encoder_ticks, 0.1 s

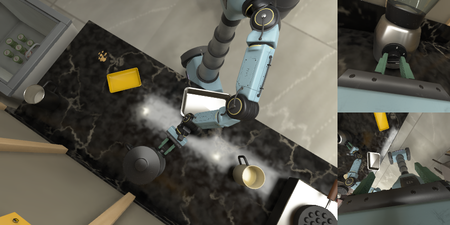R joints 148 -14 -111 38 -28 115 -125, 349 69 702, 0 0 -100, 0 -100 0, 110. L joints 60 63 -116 76 -26 -50 -33, 494 589 88, 80 48 -37, 52 -85 3, 33. Torso joints 487. Camera 467 641 1199, -4 -21 -98, -98 21 -1
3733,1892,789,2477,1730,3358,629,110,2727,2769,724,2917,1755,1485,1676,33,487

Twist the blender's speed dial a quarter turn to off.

3733,1895,789,2485,1730,3353,631,110,2642,2789,815,2881,1576,1543,2054,0,489
